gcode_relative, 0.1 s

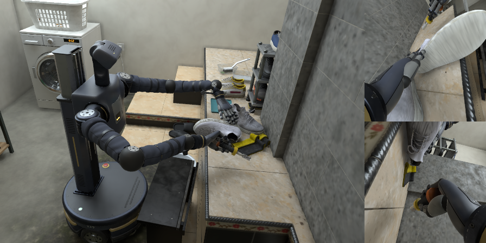R 701 -101 771, 91 -9 -40, 20 95 24, 14, tips 16 31 124, 24 59 125, 4 62 125, -10 43 56, -22 42 50. L 678 244 716, 11 -16 -98, -54 82 -19, 29, tips 56 -104 74, 27 -144 97, 4 -153 102, -18 -145 97, -40 -123 85. Base. Camera 588 -1182 1564, -9 85 -53, 99 14 6

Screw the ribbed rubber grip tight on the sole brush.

T1 G91 G1 X0.1 Y0.9 Z8.5 A4.5 B4.1 C0.4 S0.2
T2 G91 G1 X0.0 Y0.0 Z0.0 A0.0 B0.0 C0.0 S14.1
